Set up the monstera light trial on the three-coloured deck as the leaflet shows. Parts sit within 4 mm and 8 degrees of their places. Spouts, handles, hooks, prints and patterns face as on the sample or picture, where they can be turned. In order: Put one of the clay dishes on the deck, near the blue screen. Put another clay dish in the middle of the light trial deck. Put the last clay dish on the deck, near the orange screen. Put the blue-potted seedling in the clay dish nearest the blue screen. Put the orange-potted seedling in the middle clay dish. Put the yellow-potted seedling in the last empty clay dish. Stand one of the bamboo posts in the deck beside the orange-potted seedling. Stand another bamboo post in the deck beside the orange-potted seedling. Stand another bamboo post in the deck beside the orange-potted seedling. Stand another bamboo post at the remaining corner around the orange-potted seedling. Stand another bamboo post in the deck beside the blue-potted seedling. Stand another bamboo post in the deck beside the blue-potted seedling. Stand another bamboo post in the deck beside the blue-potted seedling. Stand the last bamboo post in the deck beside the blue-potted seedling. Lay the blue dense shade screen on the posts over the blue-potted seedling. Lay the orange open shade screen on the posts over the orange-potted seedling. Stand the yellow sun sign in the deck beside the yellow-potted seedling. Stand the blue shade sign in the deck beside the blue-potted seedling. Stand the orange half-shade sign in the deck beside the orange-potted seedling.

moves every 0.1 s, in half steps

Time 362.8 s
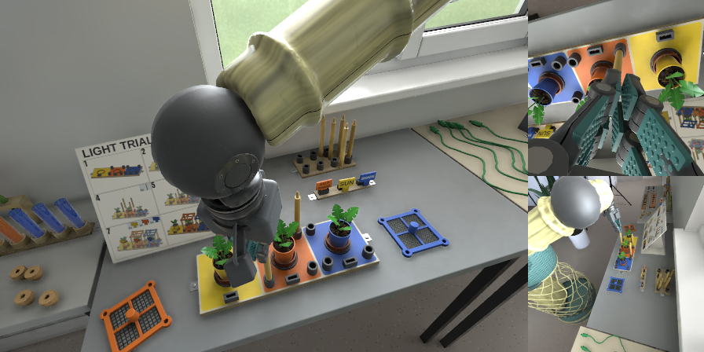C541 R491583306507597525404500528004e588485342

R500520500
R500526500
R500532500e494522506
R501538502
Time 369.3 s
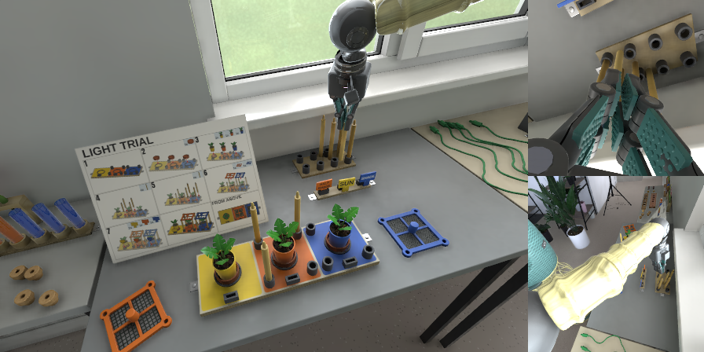C541 R545582397512597523410500544004e652493361

R421468478e430488496
R407480461e417492495
R415486436e427488491
R434486414501500502500e446486490
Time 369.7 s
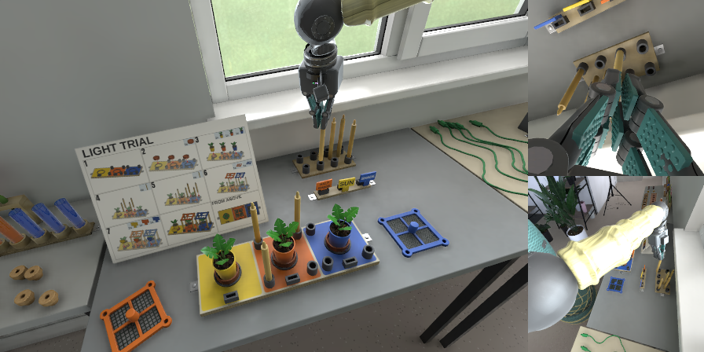C541 R528577388512597523410501544004e636491360

R451488401e459482489
R462490396e463478488
R470492393e468480488
R476494391e471482488
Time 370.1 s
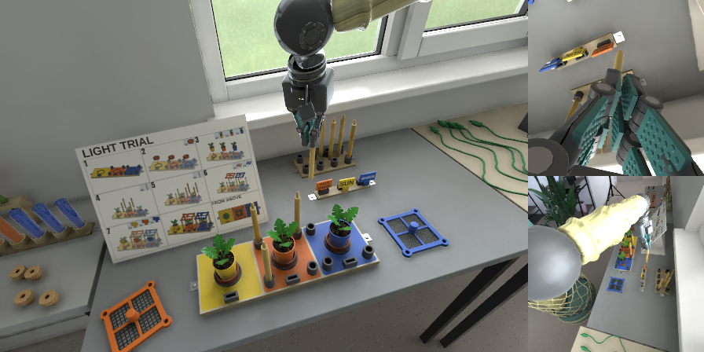C541 R519575366512597523410500544004e628486357

R480494391e468482488
R482494390e467480486
R485496390e466480484
R487498389e463484484
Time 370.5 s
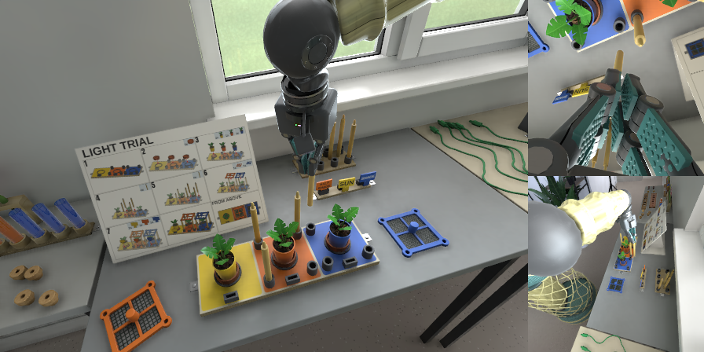C541 R516574342512597523410500544004e621482354

R487500389e457486483
R487508393e453490483
R488516398e450494483
R490522420e458502487
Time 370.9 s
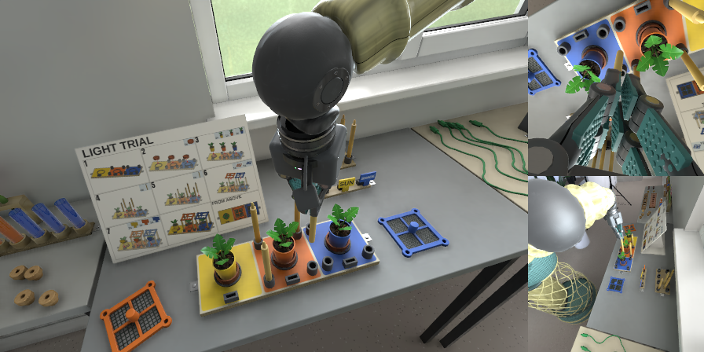C541 R513576319512597523410500544004e610479350

R495526453e472510494
R498522479
R499512496
R500502500
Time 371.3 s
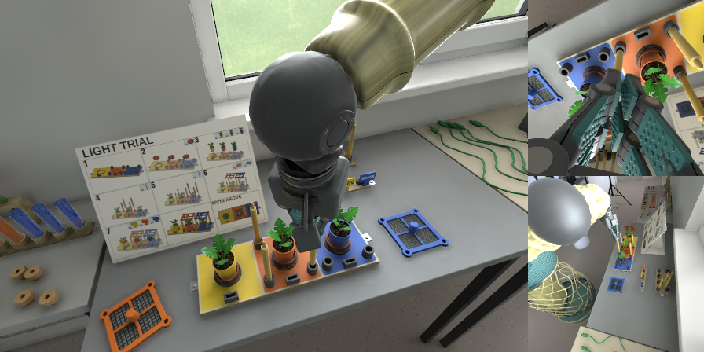C541 R512580312512597523410501544004e606481349

hold
hold
R500506500
R500514500
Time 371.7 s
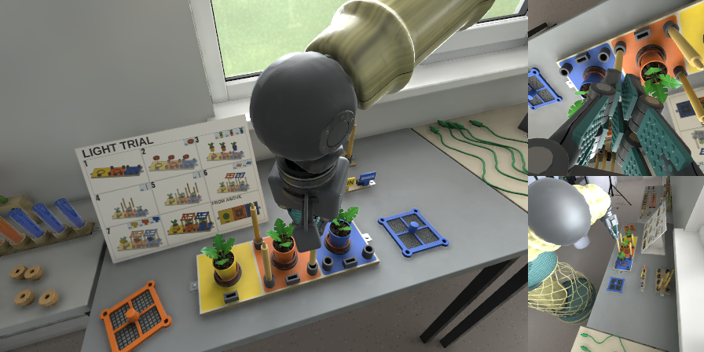C541 R513580312512597523410501544004e606481349

R502516499
R500514500498500501500
R500518500
R500524500e493518504
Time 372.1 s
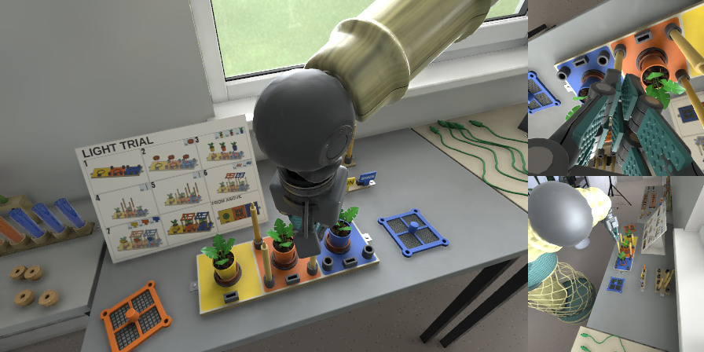C541 R513584312512597522410501544004e605482349

R500532500e492522506
R500538500e492522506
R501536502e494522506
R502532503
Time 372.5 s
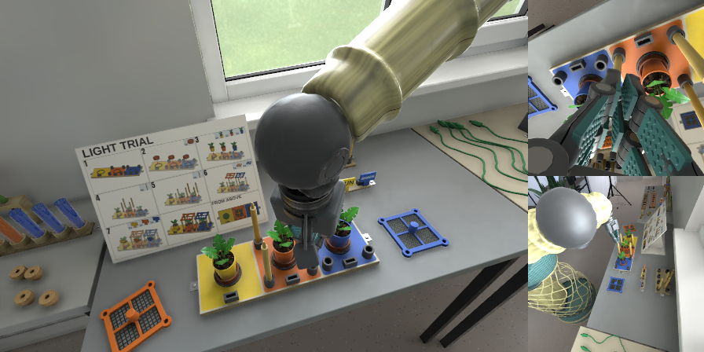C541 R512588312512597523410500544004e604485350

R504530502
hold
hold
R501514502
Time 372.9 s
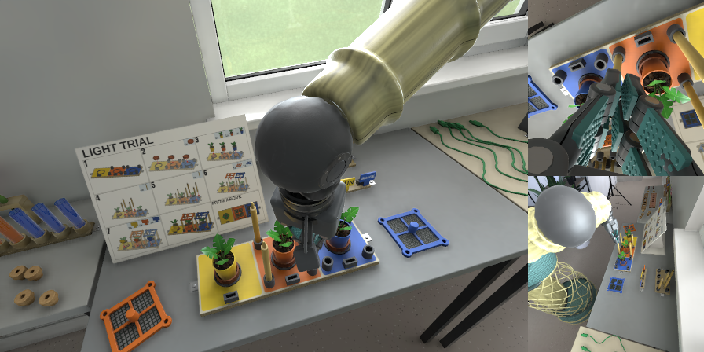C541 R513588312512596524410500544004e603485350

R501502497
R499498498
hold
hold
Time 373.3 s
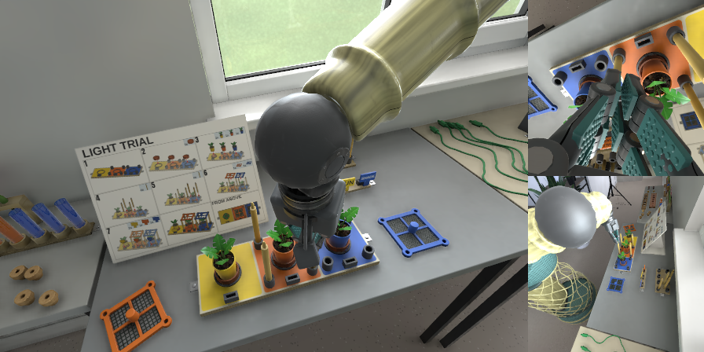C541 R513588312512597522410501544004e604484350

R501498497500500500514
hold
hold
R500498500
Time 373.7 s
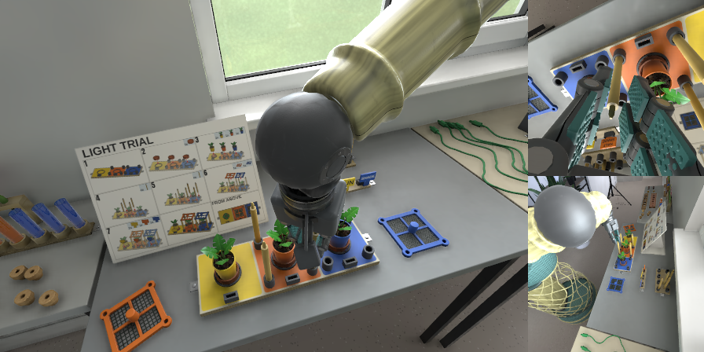C541 R513588312512597522410501544020e604484350

R500496500
R498482497e503498501
R499466498500498500500e509490499
R514456529500490500500e542484508
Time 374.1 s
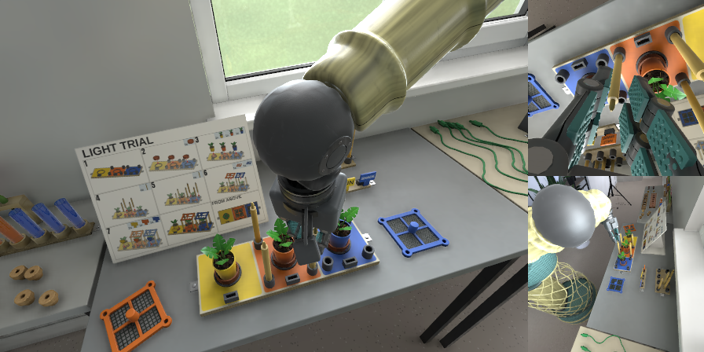C541 R512585312512597522410501544020e605483350

R532454563498482501500e575486520
R547466586498478501500e594496526
R554484596498478501500e597506527
R552496597499478498500e593514525
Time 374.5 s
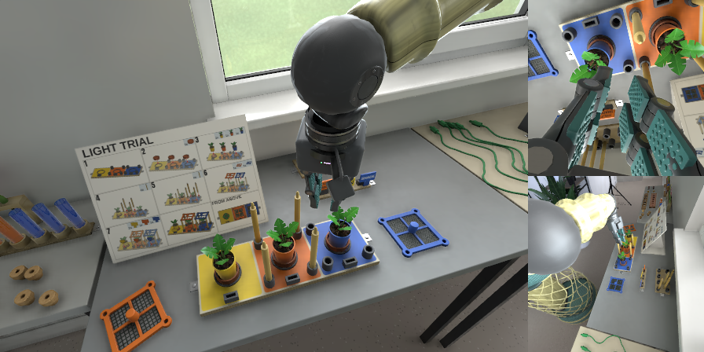C541 R521577329507597523405500530020e624482355

R552498600500478500500e593516520
R553502599500478500500e590520517
R555502601500478500500e588520514
R552504597500478500500e581522511
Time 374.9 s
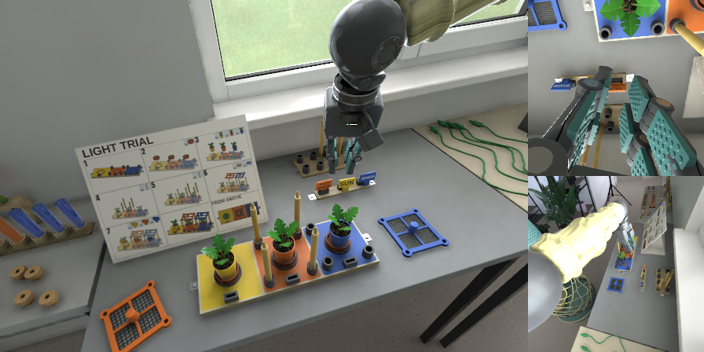C541 R533577351503597523401500513020e644486359

R551504598503478501500e579522508
R552504600503478501500e577522504
R553504599502478499500e572524503
R552504597502478499500e568524501
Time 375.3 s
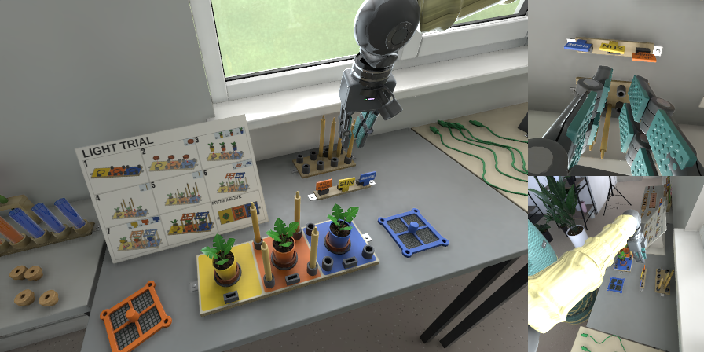C541 R544578372499597523400500496020e661491360

R551506596503478501500e562526500
R550508594503478501500e557524499
R545510586503480501500e547522498
R532512563503486501500
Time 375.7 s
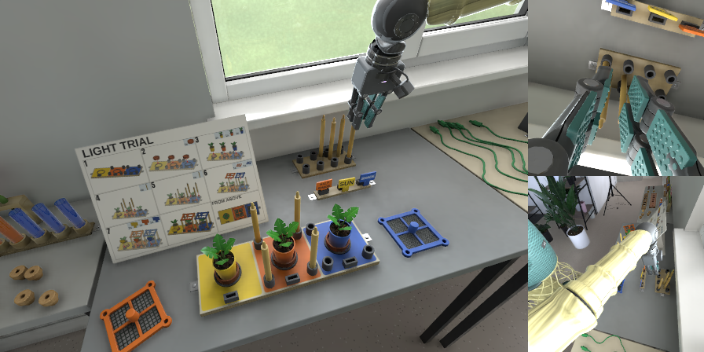C541 R555580393494597524402499480020e673497360

R518510538502492499500
R505504516502496499500
R499500503
hold
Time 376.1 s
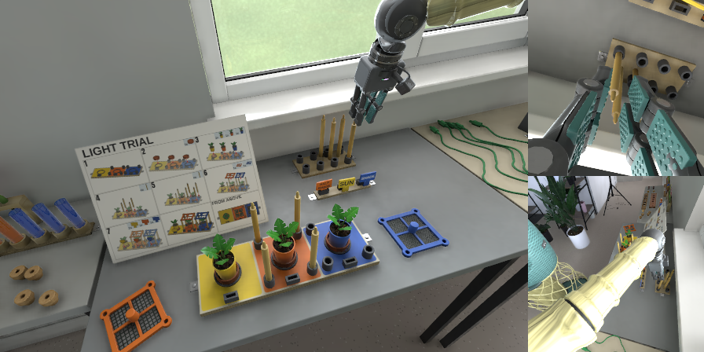C541 R557581398494597524403500476020e675498360

hold
R498508501
R498518504
R496528505
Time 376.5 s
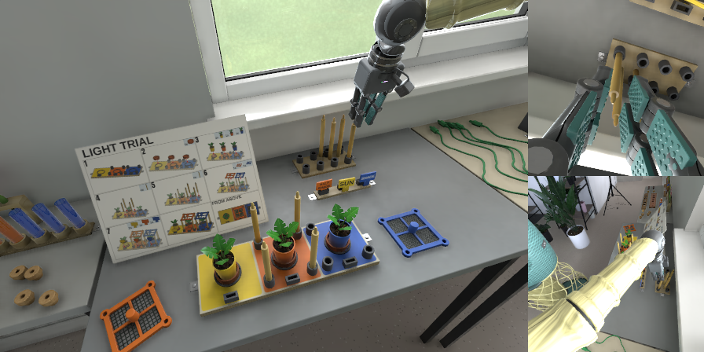C541 R557583399494597525403500476020e675498360

R496532508
R497526507e492516506
R498518504
hold
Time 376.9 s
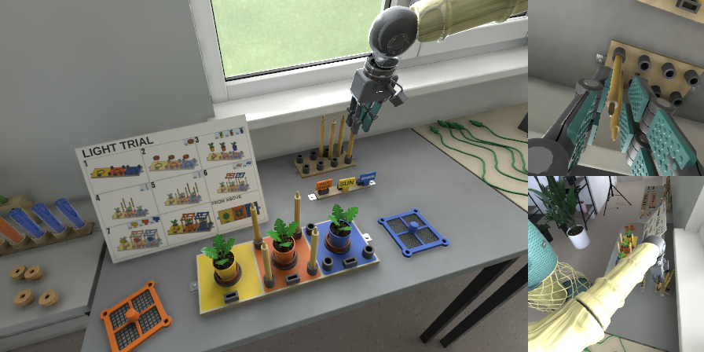C541 R556589400494597524403500476020e673501361

R500502500
hold
hold
R499498498500500500480
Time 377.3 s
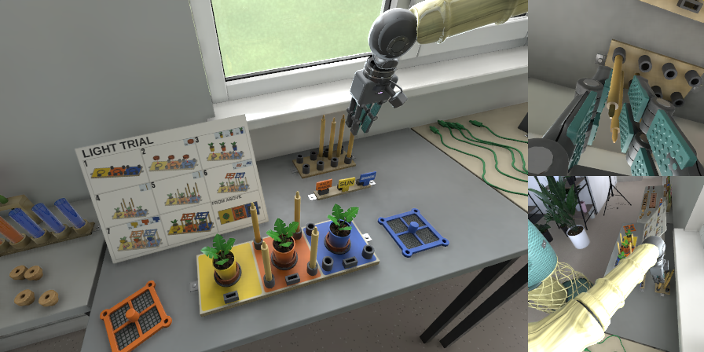C541 R556590401494597525403500476020e673501361

hold
hold
hold
R500498500
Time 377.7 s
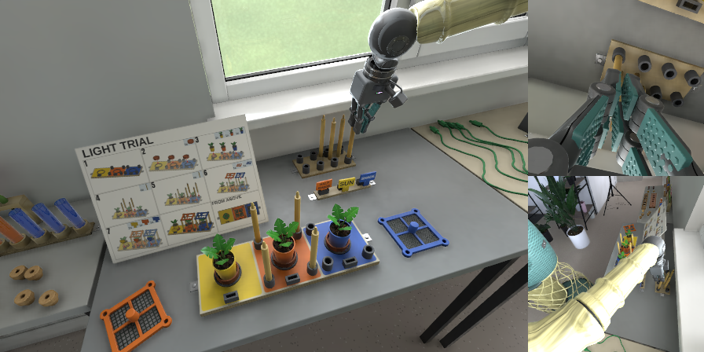C541 R556589400494597525403500476004e673501361

R500484500
R499466498
R495450489
R487444477e501480494
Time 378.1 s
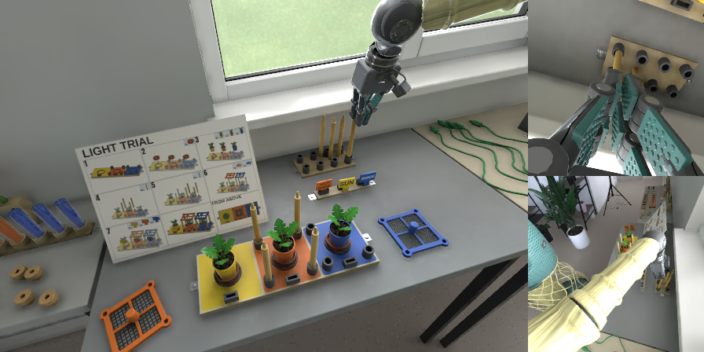C541 R556582399493597525403500476004e674498360

R470452451e486480497
R452462424e468476499
R445474409e457472500
R442482404e450474500
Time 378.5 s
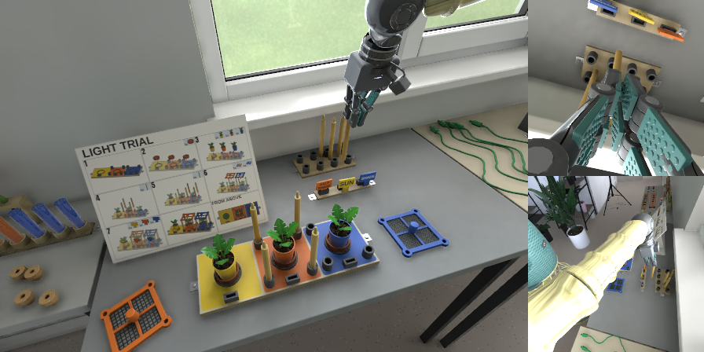C541 R546574383494597525403500476004e668493360

R442490404e445478500
R442494404e440480499
R442498404e437480499
R443500403e433482496
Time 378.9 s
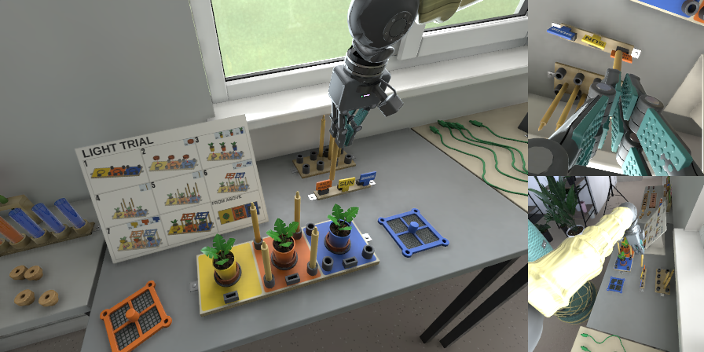C541 R535573364494597525403500476004e655488360

R443502403e430484496
R443506403e423486493
R445514409e423490493
R450524418e428496493
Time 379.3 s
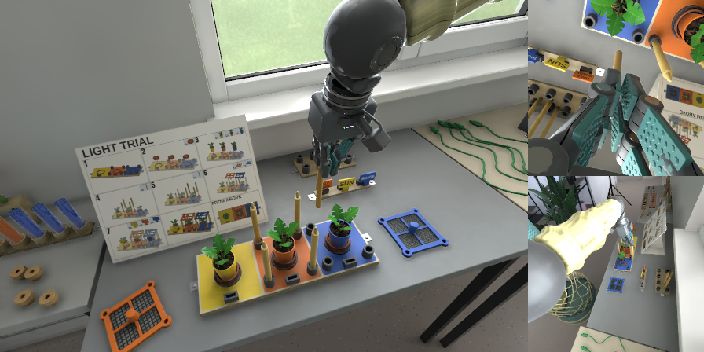C541 R522576341494597525403500476004e638485358

R466526446e449504495
R484526472e474510500
R496516491
hold
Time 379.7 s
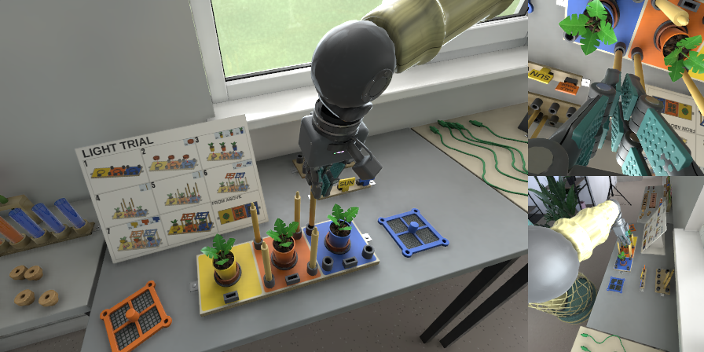C541 R518580336494597524403500476004e630486358

hold
R498506501
R499512503498500501500
R498514501
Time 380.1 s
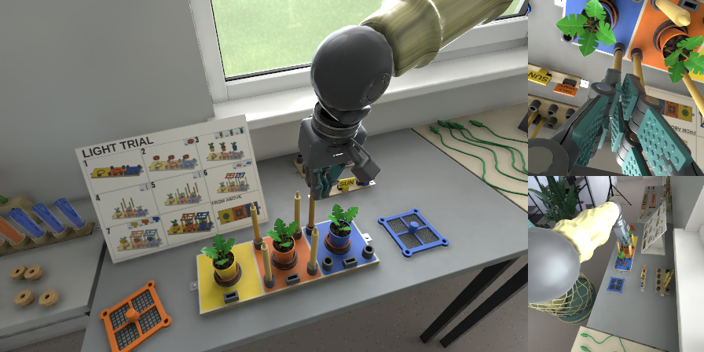C541 R518581336494597524403500476004e630487358

R500514500
R499520498
R499526498
R500532500e494520506
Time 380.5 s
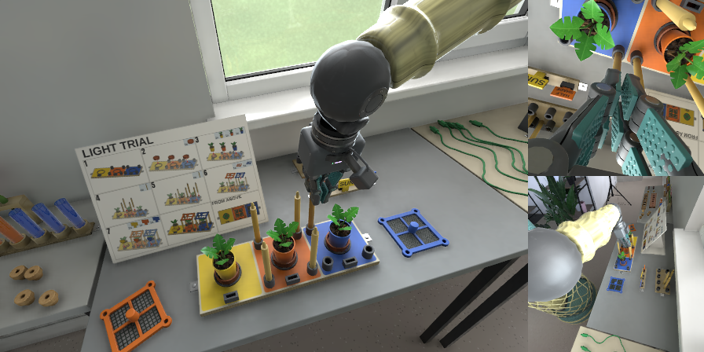C541 R518585336494597524403499476004e629488358

R501538502e496526508
R499538503
R499532503
R501530502
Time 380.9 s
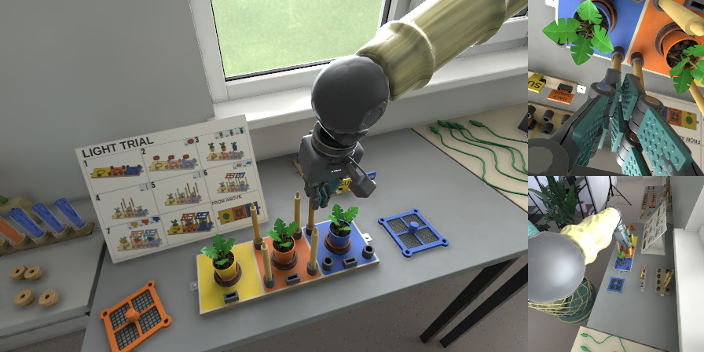C541 R518588336493596526403499476004e628490359

hold
hold
R503514501
R502502499
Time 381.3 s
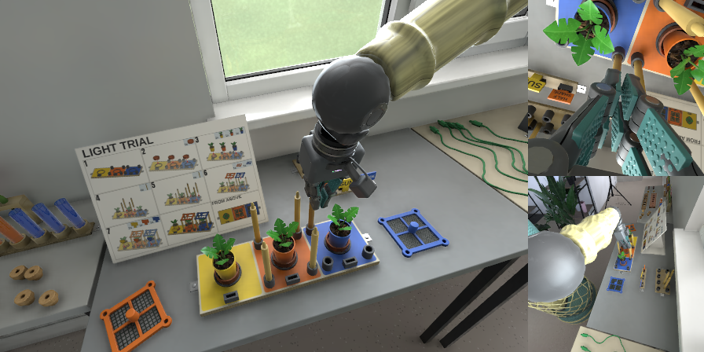C541 R518588336493597525403499476004e628490359

R501498497
hold
hold
hold
R500498500500500500514
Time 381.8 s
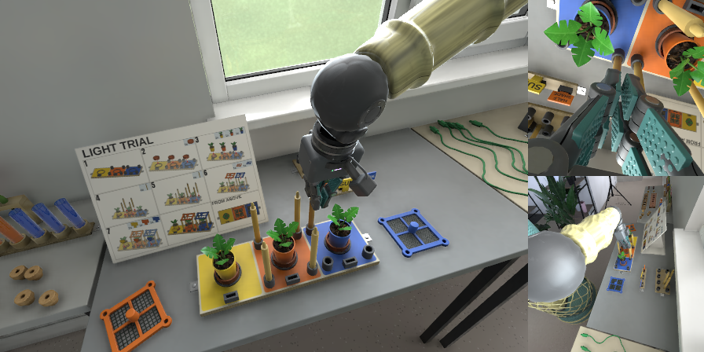C541 R518588336493597524403499476004e629489359

hold
hold
hold
R499496498
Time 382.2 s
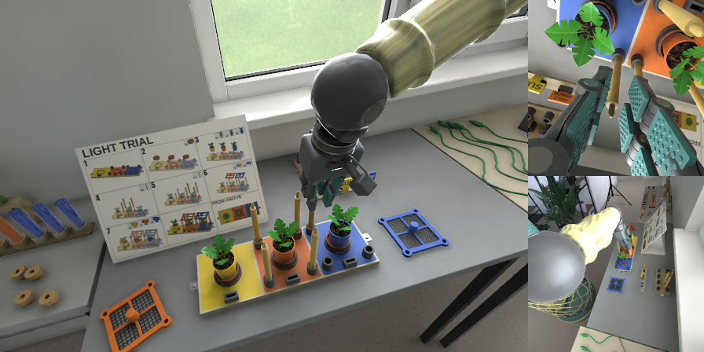C541 R518588336493597524403499476020e629489358

R501482494e507498500
R505468497e513490498
R515456526502506499500e528482498
R527452559504512499500e543482500
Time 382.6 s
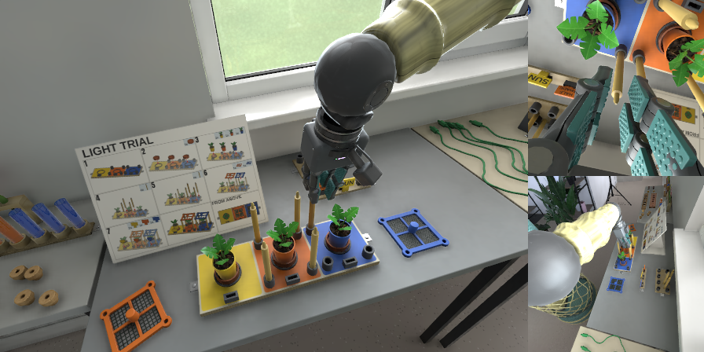C541 R519583336494597524403499477020e632487358

R534470583504516499500e550492503
R536486598504516499500e548502504
R537498603506514498500e542510506
R535502604506514498500e539510505
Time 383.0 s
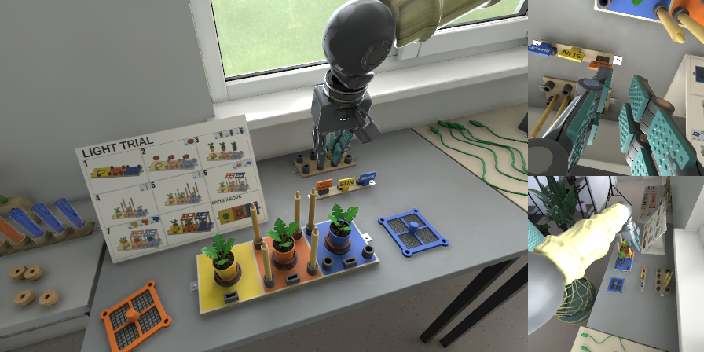C541 R527578358497596528401501489020e643487359

R534506602507516500500e535512506
R533508601507516500500e529512505
R536510601507514500500e527512504
R534510602507514500500e522514505
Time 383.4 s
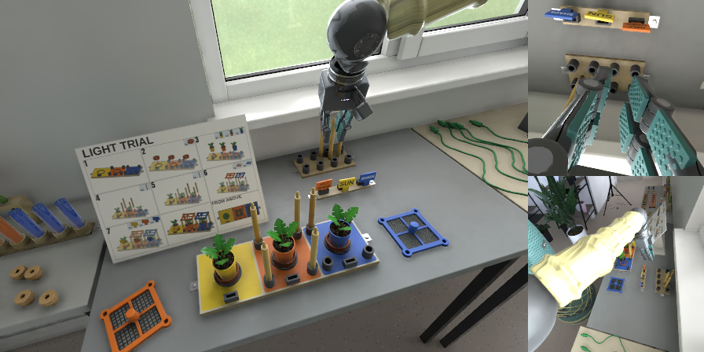C541 R535579380501595532400501500020e649490360

R532510596507514500500e518514505
R530512588507514500500e512514504
R520512563506510501500e507512503
R510510537e504508502
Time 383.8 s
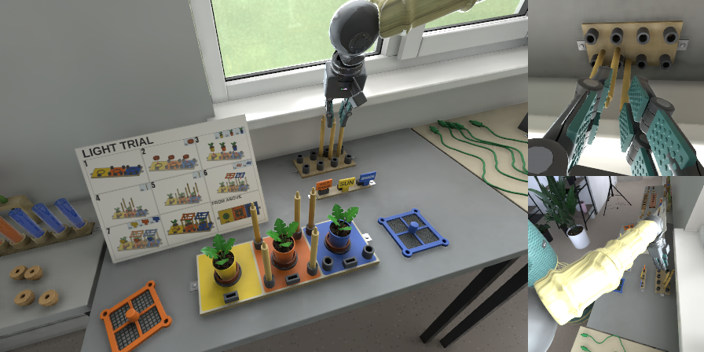C541 R541582399504593536400500510020e653493361

R504504517503502501500e498502501
Re498502501
hold
hold
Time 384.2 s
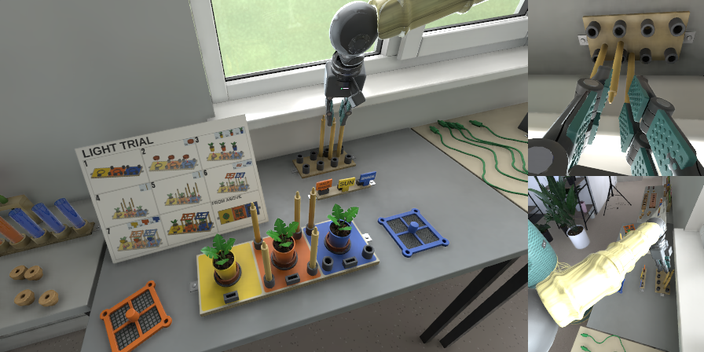C541 R541582401504593537401500511020e653493361

R500508500
R501518504
R500528507
R501530509
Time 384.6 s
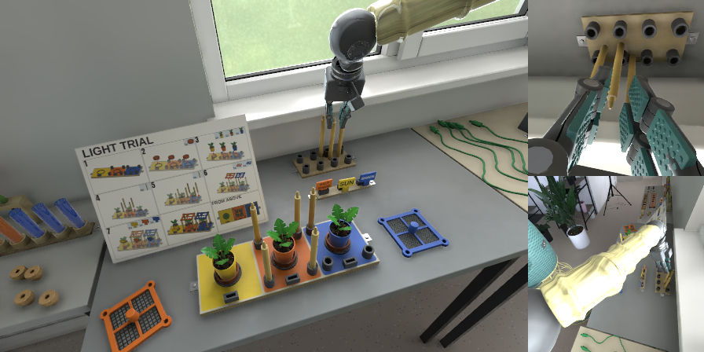C541 R542586403504593537401500511020e652495362

R501524509
R502516506502500499500
hold
R499502498500500500500
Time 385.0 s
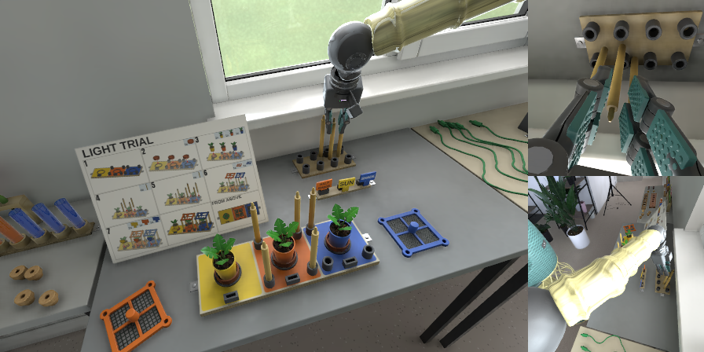C541 R542590404504593537401500511020e651496362

hold
hold
R500498500500500500480
hold
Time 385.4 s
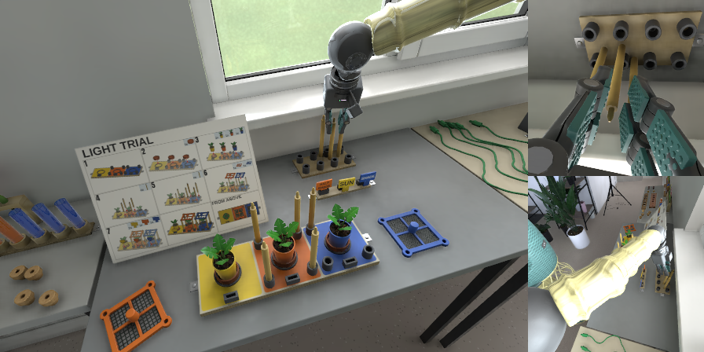C541 R542590404504593537401500511015e651496362

hold
R499500498
hold
hold
R499498498
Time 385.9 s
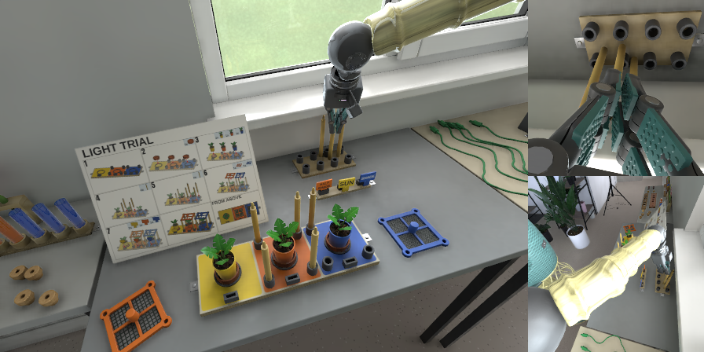C541 R542590404504593537401500511004e651496362

R499486498e503502501
R499470498e511494498
R501458497e507484496
R499450488e506478494
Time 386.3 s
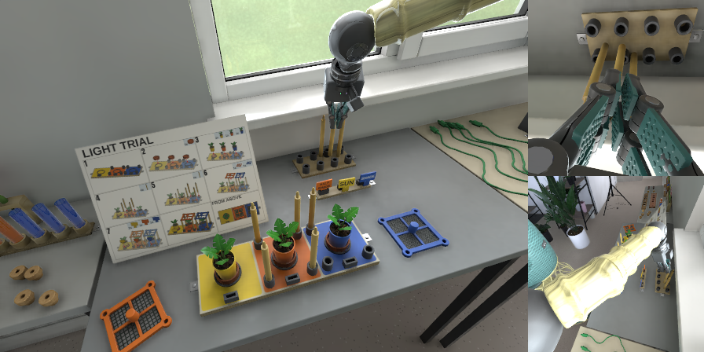C541 R542585404504593537401500511004e652495362

R497448459e509474492
R496456428e506472491
R494468408e503472491
R493480399e497476492
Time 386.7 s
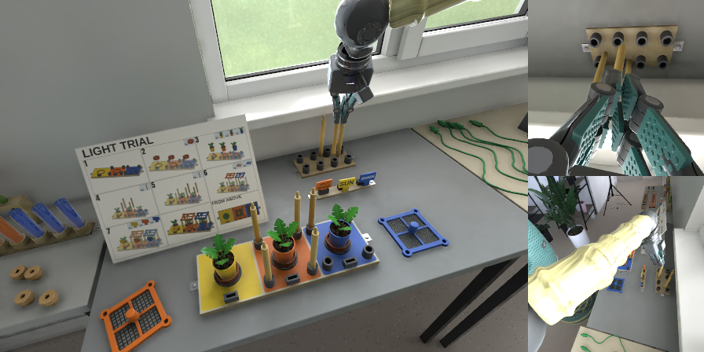C541 R541576390504593537401500511004e654489360

R492488397e493480493
R493492399e487482494
R493498399e482484495
R492500397e478484495
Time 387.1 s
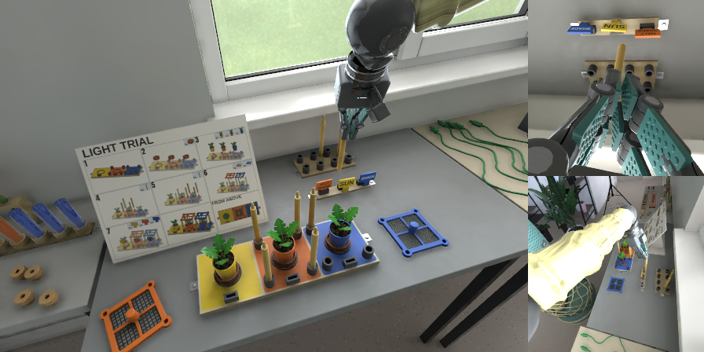C541 R540574369504593537401500511004e652484358

R494504396e472486494
R493508399e468486495
R493518406e465492497
R495524420e463498498
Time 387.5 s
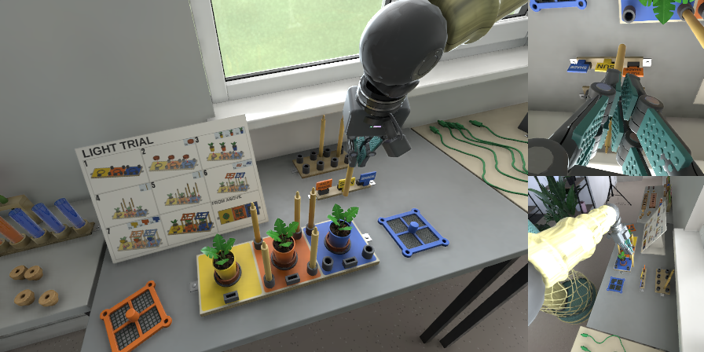C541 R539575350504593537401500511004e645481357

R496528447e471506500
R498524475
R499514491
R501504497
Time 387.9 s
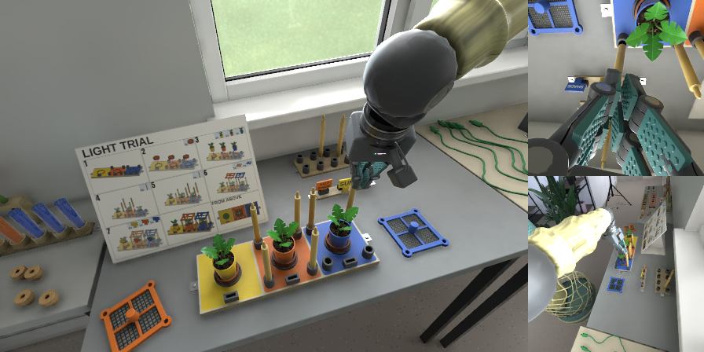C541 R539581340505593537401501511004e641482357

hold
hold
R498506501
R500514500
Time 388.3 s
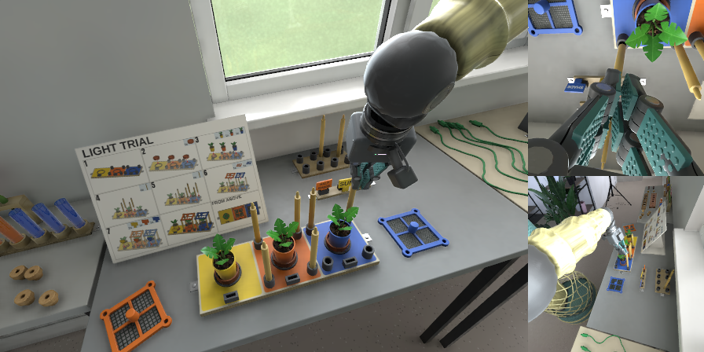C541 R539581340504593537401501511004e641483358

R499516498502500499500
R499514498
R500520500
R500526500e496518508
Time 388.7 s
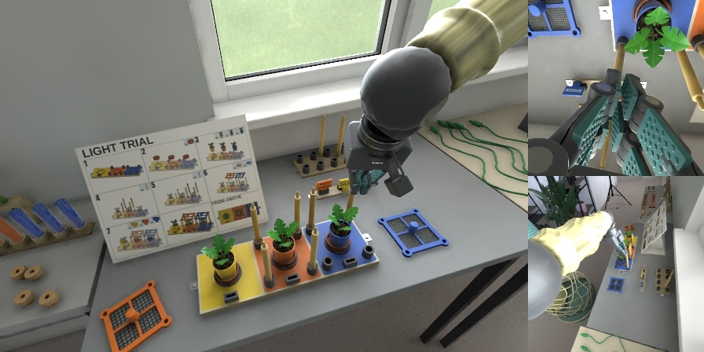C541 R539585340505592538401501511004e639484358

R501532502
R502538503
R501536504
R501530504
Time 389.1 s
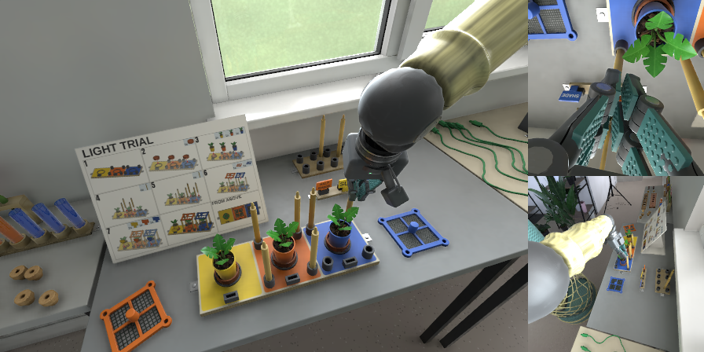C541 R539589340505592539401500511004e637486359

R502532503
hold
hold
R503514501
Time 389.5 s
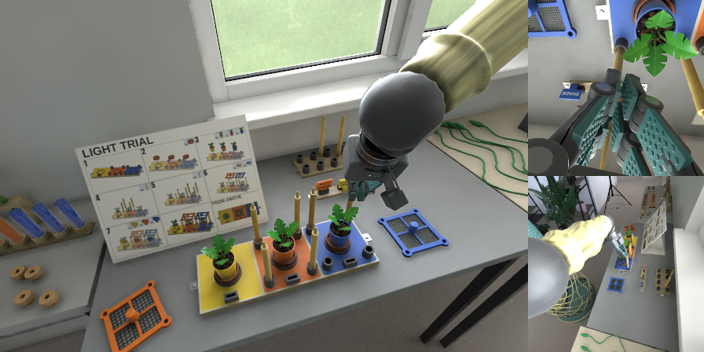C541 R538589340505591541401500511004e636486358

R502502496e515508504
R501498497
hold
hold
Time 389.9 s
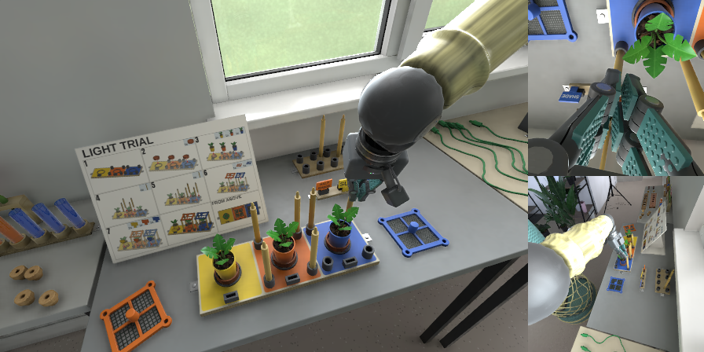C541 R539589340505592538401501511004e638486359

R501500497500500500514
hold
R500498500
hold
